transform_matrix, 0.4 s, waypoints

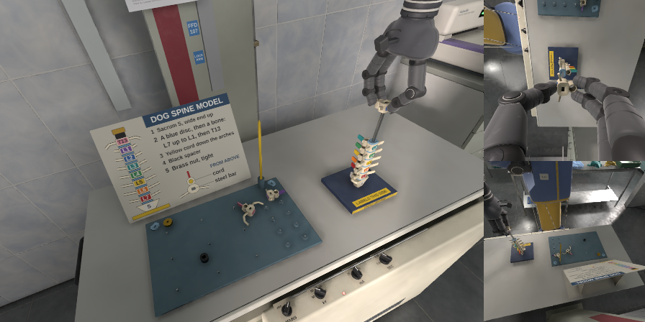R 590 -334 311, 1 1 -100, 99 -11 1, 25, tips 0 -24 176, 15 24 178, -15 24 178. Base. Camera 264 183 616, 69 -27 -67, -44 -89 -9
matrix: 0.110 0.994 0.014 0.590 0.994 -0.110 0.012 -0.334 0.014 0.012 -1.000 0.311; gripper: 0.025; thumb: 0.000 -0.024 0.176; index: 0.015 0.024 0.178; middle: -0.015 0.024 0.178
base: 0.000 0.000 0.000

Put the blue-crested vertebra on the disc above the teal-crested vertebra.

matrix: 0.110 0.994 0.012 0.590 0.994 -0.110 0.012 -0.334 0.013 0.011 -1.000 0.250; gripper: 0.010; thumb: 0.000 -0.020 0.175; index: 0.015 0.020 0.177; middle: -0.015 0.021 0.177
